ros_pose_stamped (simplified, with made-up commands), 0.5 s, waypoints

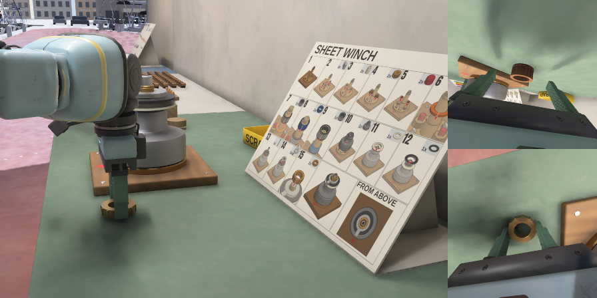R 505 -209 815, -1 0 -100, -4 100 0, 52. L 579 205 846, 35 -61 -71, 86 50 -1, 105. Base. Camera 459 -929 1110, 29 92 -27, 96 -29 1
right_pose: {position: {x: 0.5050, y: -0.2086, z: 0.8147}, orientation: {x: 0.020, y: -1.000, z: -0.001, w: 0.003}}
right_gripper: {position: 0.0518}
left_pose: {position: {x: 0.5791, y: 0.2054, z: 0.8458}, orientation: {x: 0.459, y: 0.802, z: -0.193, w: 0.330}}
left_gripper: {position: 0.1053}
base: {forward: 0.0000, left: 0.0000, turn_left: 0.000}

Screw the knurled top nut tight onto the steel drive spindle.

right_pose: {position: {x: 0.5049, y: -0.2087, z: 0.8321}, orientation: {x: 0.028, y: -1.000, z: -0.001, w: 0.003}}
right_gripper: {position: 0.0418}
left_pose: {position: {x: 0.5790, y: 0.2052, z: 0.8460}, orientation: {x: 0.459, y: 0.802, z: -0.193, w: 0.330}}
base: {forward: 0.0000, left: -0.0001, turn_left: 0.000}
